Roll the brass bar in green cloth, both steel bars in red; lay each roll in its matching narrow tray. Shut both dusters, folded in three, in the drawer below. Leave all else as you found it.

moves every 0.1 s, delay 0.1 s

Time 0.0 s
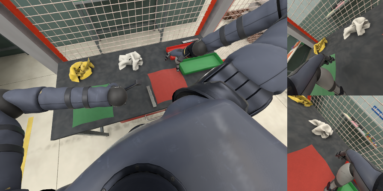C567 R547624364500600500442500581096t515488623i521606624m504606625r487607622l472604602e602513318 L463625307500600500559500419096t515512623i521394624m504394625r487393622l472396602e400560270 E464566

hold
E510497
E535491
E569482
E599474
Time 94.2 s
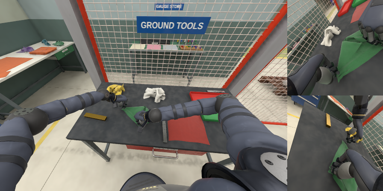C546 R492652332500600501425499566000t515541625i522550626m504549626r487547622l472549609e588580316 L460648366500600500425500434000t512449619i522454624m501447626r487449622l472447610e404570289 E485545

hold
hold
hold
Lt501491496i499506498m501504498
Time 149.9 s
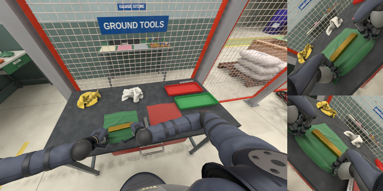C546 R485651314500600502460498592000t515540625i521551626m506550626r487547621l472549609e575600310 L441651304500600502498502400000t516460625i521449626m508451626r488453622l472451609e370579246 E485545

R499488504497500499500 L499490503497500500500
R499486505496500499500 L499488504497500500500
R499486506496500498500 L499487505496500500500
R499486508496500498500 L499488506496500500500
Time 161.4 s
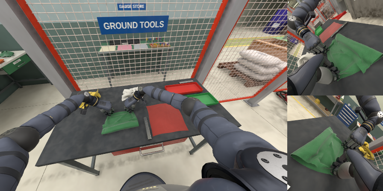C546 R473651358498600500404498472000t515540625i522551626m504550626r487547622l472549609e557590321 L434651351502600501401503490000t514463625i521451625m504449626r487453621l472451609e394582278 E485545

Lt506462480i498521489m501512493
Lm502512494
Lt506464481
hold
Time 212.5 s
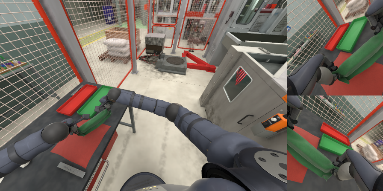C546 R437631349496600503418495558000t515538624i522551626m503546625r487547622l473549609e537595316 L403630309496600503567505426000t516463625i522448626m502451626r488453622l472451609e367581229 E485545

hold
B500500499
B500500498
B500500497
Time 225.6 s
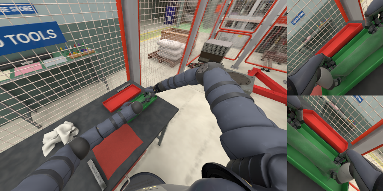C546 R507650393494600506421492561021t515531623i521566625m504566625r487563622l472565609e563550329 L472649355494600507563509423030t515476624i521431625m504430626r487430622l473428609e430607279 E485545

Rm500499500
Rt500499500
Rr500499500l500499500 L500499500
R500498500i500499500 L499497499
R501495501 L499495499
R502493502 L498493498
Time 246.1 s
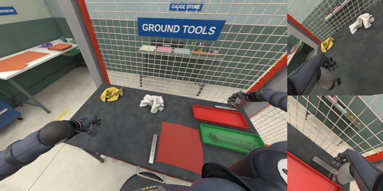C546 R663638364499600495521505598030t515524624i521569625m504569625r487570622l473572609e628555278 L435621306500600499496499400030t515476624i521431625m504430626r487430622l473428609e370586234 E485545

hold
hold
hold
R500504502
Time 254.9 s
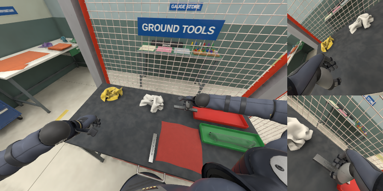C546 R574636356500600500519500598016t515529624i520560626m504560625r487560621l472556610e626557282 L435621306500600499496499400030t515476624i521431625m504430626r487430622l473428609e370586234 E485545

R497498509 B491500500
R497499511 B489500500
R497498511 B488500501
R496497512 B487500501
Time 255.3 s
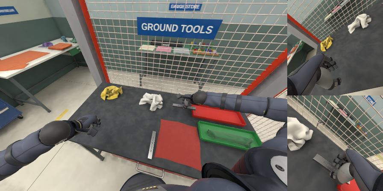C546 R573636360500600500519500598016t515529624i520560626m504560625r487560621l472556610e625557286 L435621306500600499496499400030t515476624i521431625m504430626r487430622l473428609e370586234 E485545

R496498513 B486500500
R496499514 B485500500
R496498514 B484500500
R495498515 B484500500
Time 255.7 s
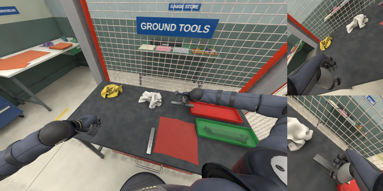C546 R571636367500600500519500598016t515529624i520560626m504560625r487560621l472556610e622559291 L435621306500600499496499400030t515476624i521431625m504430626r487430622l473428609e370586234 E485545

R496498515 B484500500
R496498515 B484500500
R496498515 B484500500
R495498514e492500511 B485500500
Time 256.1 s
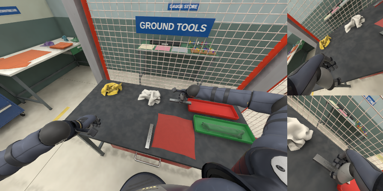C546 R569636373500600500519500598016t515529624i520560626m504560625r487560621l472556610e619560295 L435621306500600499496499400030t515476624i521431625m504430626r487430622l473428609e370586235 E485545

R495498514e492498511 B485500500
R496498514 B486500500
R497499512 B487500500
R497499511 B488500500
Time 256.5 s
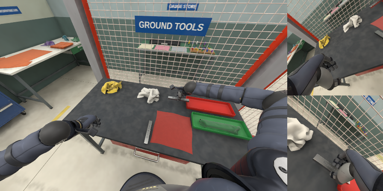C546 R567636380500600500519500598016t515529624i520560626m504560625r487560621l472556610e615560300 L435621306500600499496499400030t515476624i521431625m504430626r487430622l473428609e370586234 E485545

R497499510 B488500500
R497498509 B490500500
R497498508 B492500500
R498498507 B493500500
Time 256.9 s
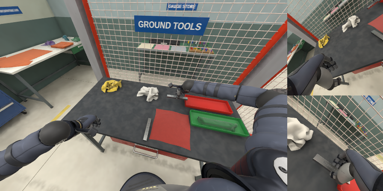C546 R566636384500600500519500598016t515529624i520560626m504560625r487560621l472556610e613560303 L435621307500600499496499400030t515476624i521431625m504430626r487430622l473428609e370586235 E485545

R498499505 B494500500
R499498503 B496500500
R499498502
R499498500
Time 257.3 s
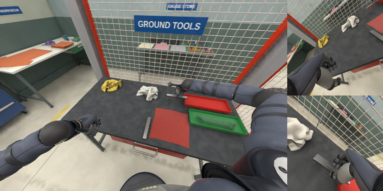C546 R566636387500600500519500598016t515529624i520560626m504560625r487560621l472556610e611561304 L435621307500600499496499400030t515476624i521431625m504430626r487430622l473428609e370586234 E485545

B500500499
L501500501 B500500497
R499498499 B500500495
R497498500500499500500 L502499500500501500500 B500500494
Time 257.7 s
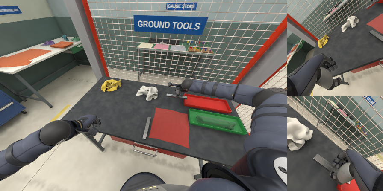C546 R566636386500600500519500598016t515529624i520560626m504560625r487560621l472556610e611561304 L435621307500600499496499400030t515476624i521431625m504430626r487430622l473428609e370586234 E485545

R495499501 L502500501 B500500493
R493499502500499500500 L502500501 B500500492
R492498503500499500500 L502500501500501500500 B500500490
R490498503500498500500 L502500501 B500500489
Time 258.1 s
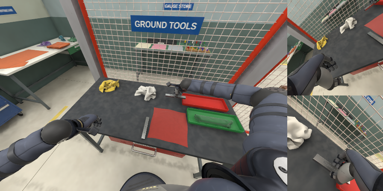C546 R563636387500600500517500598016t515529624i520560626m504560625r487560621l472556610e610561305 L436621307500600499494499400030t515476624i521431625m504430626r487430622l473428609e371587235 E485545

R489498503500498500500 L502500501 B500500487
R487498504500498500500 L502500500 B500500486
R486498505500498500500 L502500500500501500500 B500500485
R483498505500497500500 L501499501 B500500485
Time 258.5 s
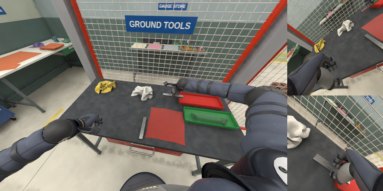C546 R557636389500600500514500599016t515529624i520560626m504560625r487560621l472556610e606562308 L437621308500600499493499400030t515476624i521431625m504430626r487430622l473428609e371587236 E485545

R482499505500497500500 L501499501 B500500483
R481499504500497500500e488500510 B500500482
R480498504500497500500e488498510 L502500500 B500500481
R479497505501497500500e487500510 L502500501 B500500480
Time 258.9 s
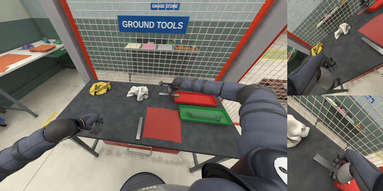C546 R549636391500600499510501600016t515529624i520560626m504560625r487560621l472556610e601562313 L438621308500600499493499400030t515476624i521431625m504430626r487430622l473428609e371588237 E485545

R477498506501496500500e486501510 L501500501500501500500 B500500479
R476499505500496500500 B500500479
R475498505500496500500 L501500500 B500500478
R474498505500496500500 B500500478
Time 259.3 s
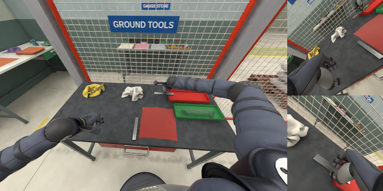C546 R538636394500600500503500600016t515529624i520560626m504560625r487560621l472556610e595563317 L438621309500600499492499400030t515476624i521431625m504430626r487430622l473428609e372588238 E485545

R474498504500496500500 L501499500 B500500477
R472498504500495501500 B500500477
R472498504500495501500 L501500500 B500500476
R471498503500496500500 B500500476
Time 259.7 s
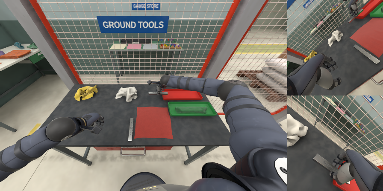C546 R527636396500600500497500600016t515529624i520560626m504560625r487560621l472556610e588564321 L439621309500600499492499400030t515476624i521431625m504430626r487430622l473428609e372588237 E485545

R471498502501496499500e479500509 B500500476
R470498502501495500500e480499508 B500500476
R470498502500495500500e478500508 B500500476
R471498501500495500500e477501508 B500500476
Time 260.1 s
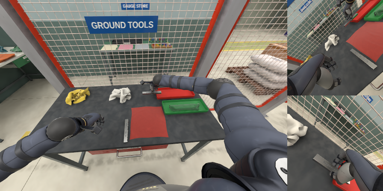C546 R513636397500600500489500599016t515529624i520560626m504560625r487560621l472556610e577565325 L439621309500600499492499400030t515476624i521431625m504430626r487430622l473428609e372588239 E485545

R471498501500495500500e480501505 B500500476
R471498500500496500500e477502506 B500500477
R470498499500496500500e477501505 B500500477
R470498499501495501500e479501504 L499499499 B500500478
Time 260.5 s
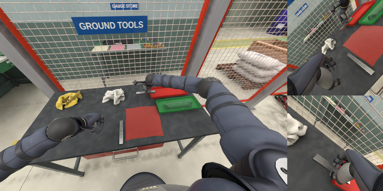C546 R499636398500600499482501598016t515529624i520560626m504560625r487560621l472556610e567566327 L439621309500600499492499400030t515476624i521431625m504430626r487430622l473428609e372588238 E485545

R472499499501495501500 B500500478
R473499498500496500500 B500500479
R473498497500496500500 L500500499 B500500479
R473498497500496500500 L499500498 B500500480
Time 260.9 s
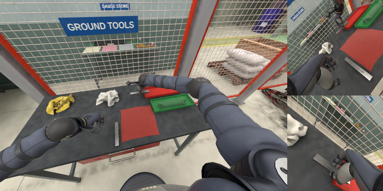C546 R487636397500600500475500597016t515529624i520560626m504560625r487560621l472556610e557567328 L439621309500600499492499400030t515476624i521431625m504430626r487430622l473428609e372588238 E485545

R475498497500496500500 L498500498 B500500481
R475498496501496500500 B500500483
R476498496501496500500 L499499498 B500500484
R478498496500496500500 L498499498500499500500 B500500484
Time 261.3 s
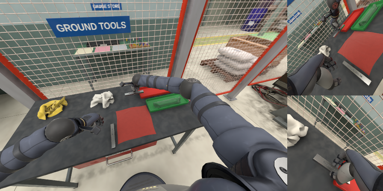C546 R476636396500600500469500595016t515529624i520560626m504560625r487560621l472556610e549568328 L438621308500600499492499400030t515476624i521431625m504430626r487430622l473428609e372588237 E485545

R480498497500497500500e483498499 B500500485
R482498497500497500500e484497499 L499500499 B500500487
R482497496500497500500 L499500498 B500500488
R483498496500497500500 L498500498 B500500489
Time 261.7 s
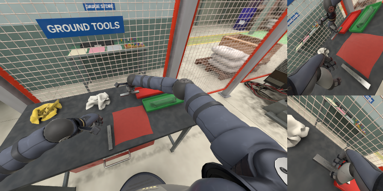C546 R467636394500600500465500594016t515529624i520560626m504560625r487560621l472556610e541568327 L437621308500600499493499400030t515476624i521431625m504430626r487430622l473428609e371588237 E485545

R485499496 L498500498500499500500 B500500490
R487498496501498500500 L498500498 B500500492
R488498497501498500500 L499499498 B500500494
R490498497500498500500 L499499497500499500500 B500500495
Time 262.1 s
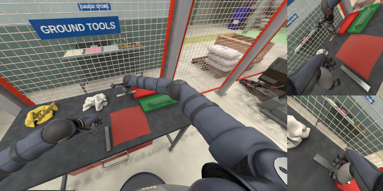C546 R461636393500600500462500592016t515529624i520560626m504560625r487560621l472556610e536569326 L436621307500600499494499400030t515476624i521431625m504430626r487430622l473428609e371587236 E485545

R492498497 L498500497 B500500496
R494498498500499500500 L498500498
R495498499 L498499498 B500500499
R496499499 L499499498501499500500
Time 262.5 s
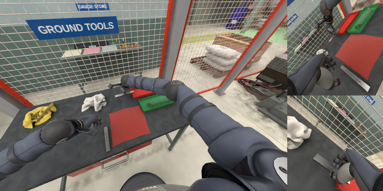C546 R458636392500600500460500592016t515529624i520560626m504560625r487560621l472556610e533569326 L435621307500600499495499400030t515476624i521431625m504430626r487430622l473428609e370586234 E485545

R498499498 L499500499
R499498498500499500500 L499500499
hold
R500498500
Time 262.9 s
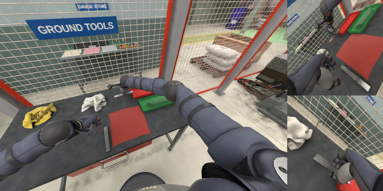C546 R457636392500600500459500591016t515529624i520560626m504560625r487560621l472556610e533569326 L435621306500600500496500400030t515476624i521431625m504430626r487430622l473428609e370586234 E485545

Rt500532487i499479491m500489494
hold
hold
R498498488500495500500i503476489 L494500497
R495498476500490500500 L487500495500499500500
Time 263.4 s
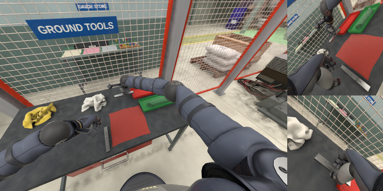C546 R457636391500600500458500591016t514529624i516560625m502559624r487558621l472556610e534569326 L435621306500600500495500400030t515476624i521431625m504430626r487430622l473428609e369586232 E485545

R493498468500486500500 L481499492500498500500
R491499463499484500500i501478490m502490496r500498500 L478499490500498500500
R490500461499483500500 L477500491500498500500
R490500462500483500500i499480492e511498502 L477500492500497500500
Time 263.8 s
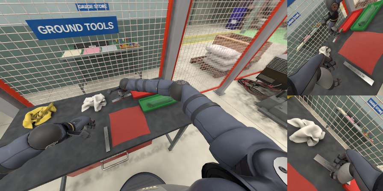C546 R454636379501600500442501582016t514528624i521559625m503559625r487559621l472556610e540570327 L427621304500600500498500400030t515476624i521431625m504430626r487430622l473428609e366580225 E485545

R490500463500483499500i495487495m500490495r501495498e506496502 L477500491
R490499463499483500500t506535486i494489495r501493498e506498501 L477499491501498500500
R490500463499483500500i497484493e505501500 L477499491501498500500
R490500464499483500500e501500500 L478500490500498500500
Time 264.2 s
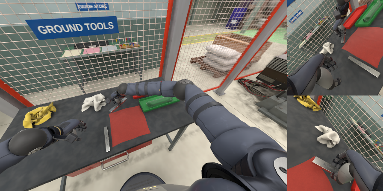C546 R449637360501600500421501561016t512528624i522559625m503560625r487560622l472556610e544569328 L416621300500600500502500400030t515476624i521431625m504430626r487430622l473428609e363568212 E485545

R488500464499482500500t505533487i498480492 L477501490500497500500
R488500464499482499500 L476500491500497500500
R487501462500483499500 L476501490500498500500
R486501462500483500500t505533487i499479491 L475502489500498500500
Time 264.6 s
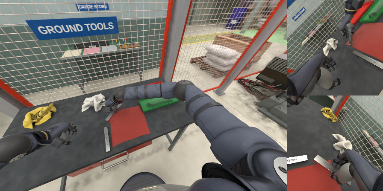C546 R444638344502600500407502537016t513528624i521560626m503559625r488558622l472556610e542570327 L405621295500600500506500400030t515476624i521431625m504430626r487430622l473428609e362556203 E485545

R486501462499483500500 L475503489500498500500
R486502462500483500500e486501498 L475504489500498500500
R486502464500483500500e485500498 L476504490500497500500
R486502465500483499500e484500497 L476504490
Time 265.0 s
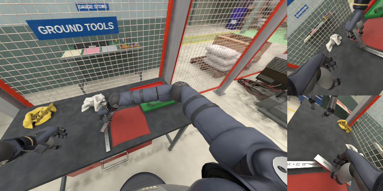C546 R437639327502600500401502511016t513528624i520560626m503559625r488558622l472556610e537571326 L394623291500600500509500400030t515476624i521431625m504430626r487430622l473428609e364546197 E485545

R488503468500483499500 L478505490500498500500
R490503470499483500500 L479505491500497500500
R492503473499483500500t506533487 L482505492
R493504477500484500500 L484504493500498500500
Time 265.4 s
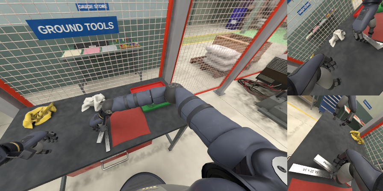C546 R432641313503600500401503485016t513528624i520560626m503559625r488558622l472556610e531573324 L384625287500600500513500401030t515476624i521431625m504430626r487430622l473428609e366539194 E485545

R495506479500488500500 L486505494500497500500
R497507481500492500500 L487506495
R499509485500494500500 L490505496500498501500
R500510489500495500500 L492504496
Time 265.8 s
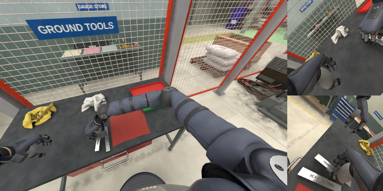C546 R430644304503600501405503468016t515528624i520560626m503558624r488557621l472556610e527576322 L378627284500600500515500401030t515476624i521431625m504430626r487430622l473428609e366537193 E485545

R500509494500497500500t504534486i499478490m502492496 L496502498500499500500
R500508498500498500500e497503498 L499501499500499500500
R500507499e498502498 L500500500
R500505500i504476489e499502499
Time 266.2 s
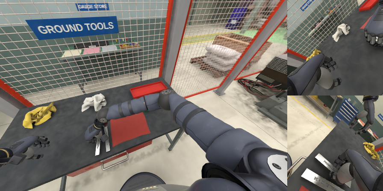C546 R430649302503600501407504464016t515528625i516560625m504558624r488556621l472556610e526579321 L376628283500600500517500402030t515476624i521431625m504430626r487430622l473428609e366537193 E485545

R500504500e499502499
R501503500
Rt502534486i499480491
hold
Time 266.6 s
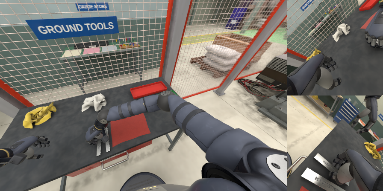C546 R430651302503600501407503464016t516528625i522559625m505558624r488556621l472556610e526580321 L376628284500600500517500402030t515476624i521431625m504430626r487430622l473428609e366537193 E485545

hold
R501501500t500518495i499490497m500496499r500499500
Rt501500500i500499500m500499500r500499500
Rt500499500i500501500m500502500r500502500l500502500
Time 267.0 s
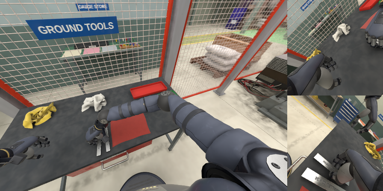C546 R430651302503600502407503464017t516527625i522560626m505559624r488557621l472556610e526579321 L376628284500600500517500402030t515476624i521431625m504430626r487430622l473428609e366537193 E485545

Rt500498500i500503500m500503500r500503500l500503500
Rt500497500i500504500m500504500r500505500l500505500
Rt499497499i500506499m500506500r500508500l500509500
Rt499500499r500507500l500510500
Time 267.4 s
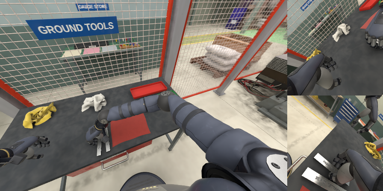C546 R430651302503600501407503464023t516524625i522563626m505562624r488560621l472560610e526580321 L376628284500600500517500402030t515476624i521431625m504430626r487430622l473428609e366537193 E485545

Rt499502500i499503500m500503501r500505500
Rt499503500m499502501
Rr500501500
Rt500502500
Rt500502500
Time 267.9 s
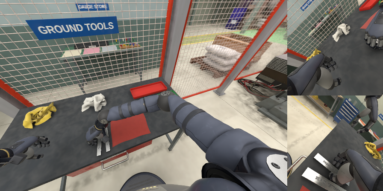C546 R430651302503600501407503464026t515525625i521567626m504567625r488567621l472569610e526580321 L376628284500600500517500402030t515476624i521431625m504430626r487430622l473428609e366537193 E485545

hold
R500497500t500502500
R500493500
R499489500499500501500t500502499
R499488500t499502499
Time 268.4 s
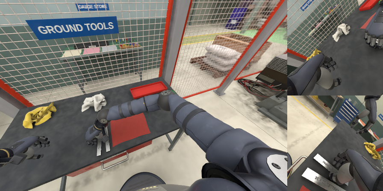C546 R430649302503600501407503464025t515526625i521567626m504567625r488567621l472569610e526579321 L376628284500600500517500402030t515476624i521431625m504430626r487430622l473428609e366537193 E485545

R500491500500500501500t499500500
Rt500499500
hold
hold
R503500501t500492500i500508500m500508500r500509500l500508500
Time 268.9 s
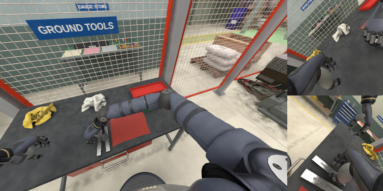C546 R430646302502600501407502464025t515527624i521567626m504567625r488567621l472569610e527578322 L376628284500600500517500402030t515476624i521431625m504430626r487430622l473428609e366537193 E485545

R506499502t500483500i500516500m500515500r500512501l500517500
R507499503t500476501i500524500m500518501r500519501l500523498
R506499503t500479500i500520500m500521500r500521500l500519497
R505499502499500501500
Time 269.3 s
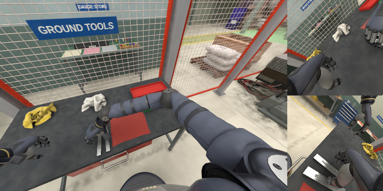C546 R432646303502600501407502464061t515508625i521586626m504583626r488582622l472589609e529577322 L376628284500600500517500402030t515476624i521431625m504430626r487430622l473428609e366537193 E485545

R505500502
R505500502
R504499502
R504499501
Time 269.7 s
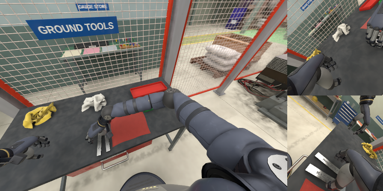C546 R434646304501600500407501464080t515499624i521594626m504594625r488595621l472595607e532578323 L376628284500600500517500402030t515476624i521431625m504430626r487430622l473428609e366537193 E485545

R503500501
R503500501
R503500501
R502500501500500501500
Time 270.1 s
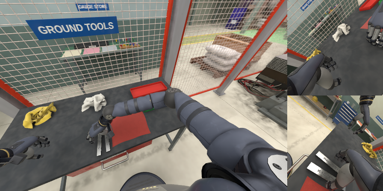C546 R435645304501600500407501464080t515499624i521594626m504594625r488595621l472595607e533578324 L376628284500600500517500402030t515476624i521431625m504430626r487430622l473428609e366537193 E485545

R502500501
hold
hold
R500502500
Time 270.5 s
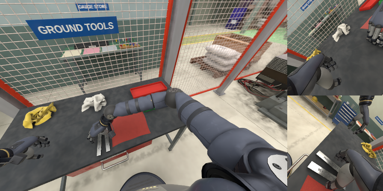C546 R436646305500600500407500464080t515499624i521594626m504594625r488595621l472595607e534578324 L376628284500600500517500402030t515476624i521431625m504430626r487430622l473428609e366537193 E485545

R500503500
R500502500
hold
hold
R500502500
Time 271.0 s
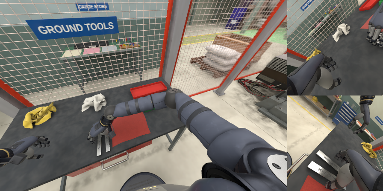C546 R436646305500600500407500464080t515499624i521594626m504594625r488595621l472595607e534578323 L376628284500600500517500402030t515476624i521431625m504430626r487430622l473428609e366537193 E485545

R500504500
R501505500
R501506500e499499500
R500506500
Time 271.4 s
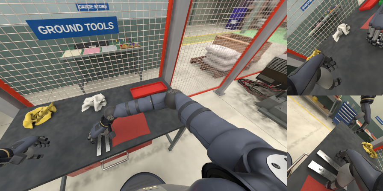C546 R436648305500600500407500464080t515499624i521594626m504594625r488595621l472595607e534579323 L376628284500600500517500402030t515476624i521431625m504430626r487430622l473428609e366537193 E485545

R500505500
R500505500
R500504500
hold
